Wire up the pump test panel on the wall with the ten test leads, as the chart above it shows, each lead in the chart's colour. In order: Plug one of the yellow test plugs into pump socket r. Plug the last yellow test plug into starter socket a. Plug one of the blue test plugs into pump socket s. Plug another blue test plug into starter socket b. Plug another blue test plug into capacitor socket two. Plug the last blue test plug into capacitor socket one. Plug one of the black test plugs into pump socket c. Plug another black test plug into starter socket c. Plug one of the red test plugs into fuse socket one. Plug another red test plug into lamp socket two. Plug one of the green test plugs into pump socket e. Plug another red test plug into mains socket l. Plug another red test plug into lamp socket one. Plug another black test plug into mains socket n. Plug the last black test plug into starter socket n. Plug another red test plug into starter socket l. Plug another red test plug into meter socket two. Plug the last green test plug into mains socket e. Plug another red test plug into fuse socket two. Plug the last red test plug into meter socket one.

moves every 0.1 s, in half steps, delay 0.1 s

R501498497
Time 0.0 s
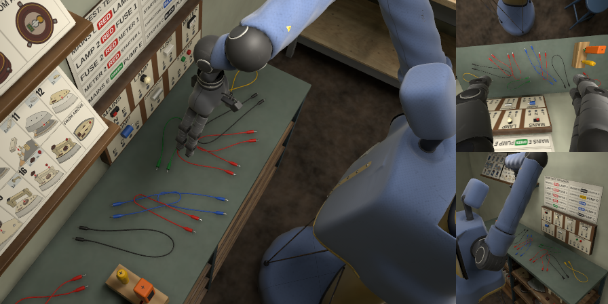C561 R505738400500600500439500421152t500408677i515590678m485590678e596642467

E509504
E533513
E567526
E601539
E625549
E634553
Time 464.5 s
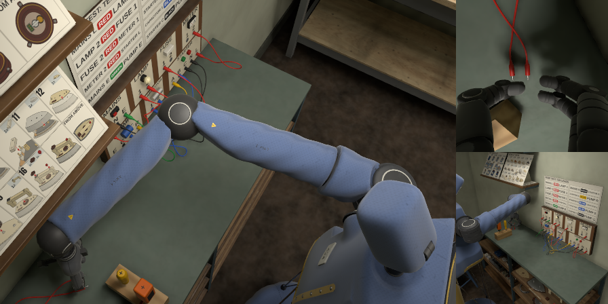C561 R408857333500600499466501594023t500477659i515522660m485522660e488734397

R495498491501494502500
hold
hold
hold
R495514497496498498500
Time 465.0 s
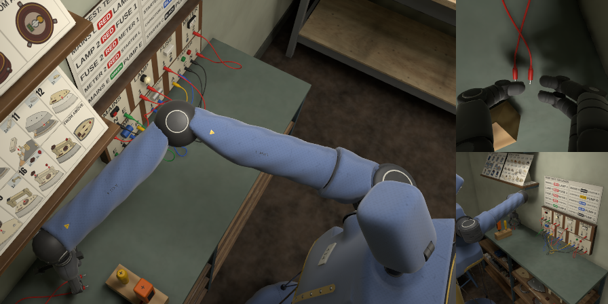C561 R407858331500600500462500593023t500477659i515522660m485522660e488734395

R486528496495498497500
R480540496492498497500
R482540495492496497500
R489534499493498498500
R496524501494500500500
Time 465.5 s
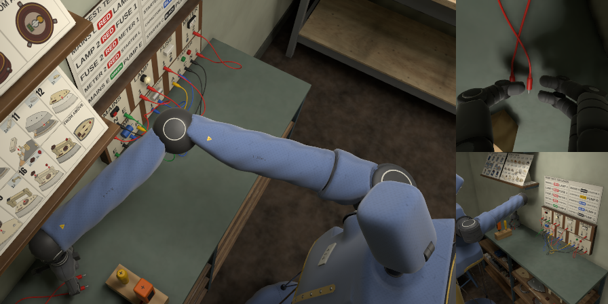C561 R403866330503600494460507591023t500477659i515522660m485522660e486742393

R500516503497500500500
R501510504
R500506503
R497502505
R498500507501500502500
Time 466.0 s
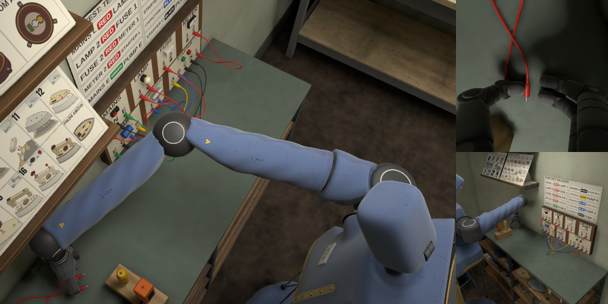C561 R402870331504600492460509591023t500477659i515522660m485522660e486744394

R498500507504500502500
R498500507507500502500
R497500505508500503500
R498500504510500505500
R501502502508500503500
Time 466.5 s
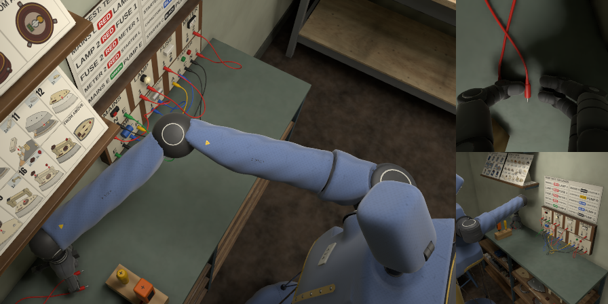C561 R401871334502600497460504591023t500477658i515522660m485522660e486743392

R502504499505500503500
R502506499
R503506497
hold
Rm500500501
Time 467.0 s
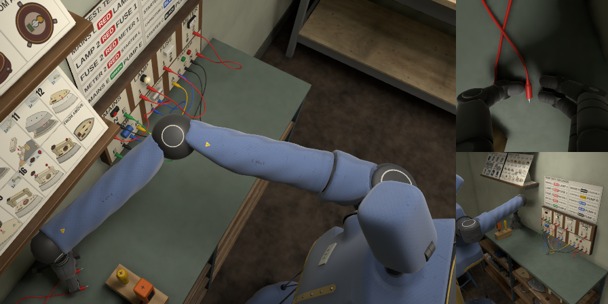C561 R401871334500600500460500592022t500477658i515521660m485521659e486743391

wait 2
R499500496t500501501m500501502
R498498494
R499502496
R500506497i500500501
hold
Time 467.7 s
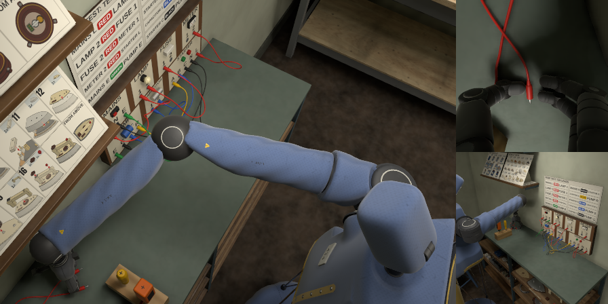C561 R400871334500600500460500592021t500478659i515522660m485521660e485743390

hold
Rt500505500i500495500m500495500
hold
Ri500495500
Rt500503500i500495500m500496500
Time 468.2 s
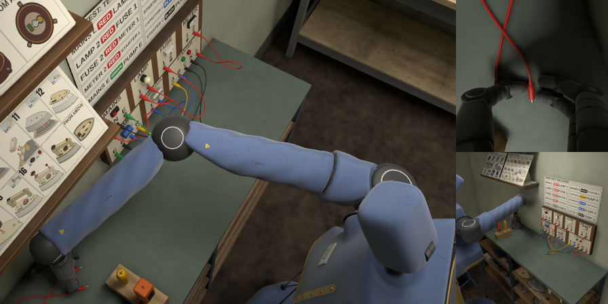C561 R400871334500600500460500592013t500482658i515517660m485517659e485743390

Rm500496501
Rt500502501i500496501m500496501
Rt500503501i500496501m500496501
Rt500498501i500496501m500496501
Ri500495500m500501500
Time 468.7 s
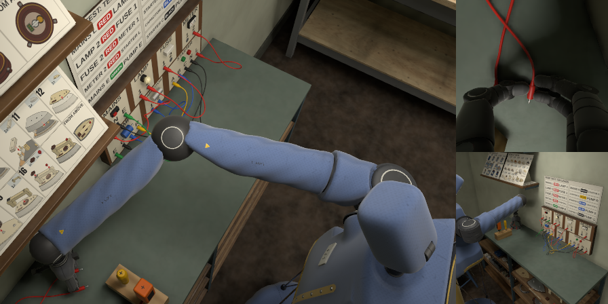C561 R400871334500600500460500592006t500484659i515512660m485513660e485743390

Rt500502499i500498499m500499499
Rt500504499m500498499
hold
R503500497m500498500
R503494497
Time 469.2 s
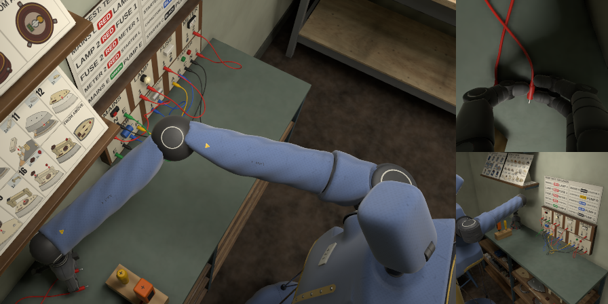C561 R400871334500600500460500591005t500484658i515511660m485513659e485743390

R502486499
R502478499t500503499i500498499
R503470497m500497499
R503466497
R503472497i500497499
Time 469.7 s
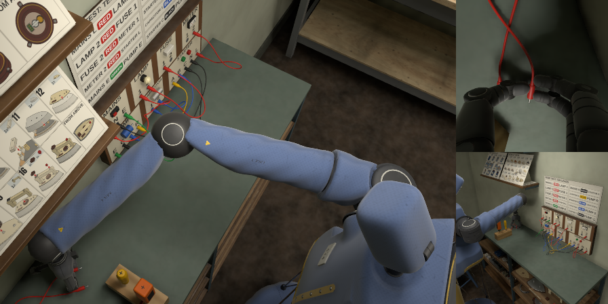C561 R400866334500600500460500591005t500485659i515512660m485513660e486740391

R502486499
hold
hold
hold
R512494511501502504500
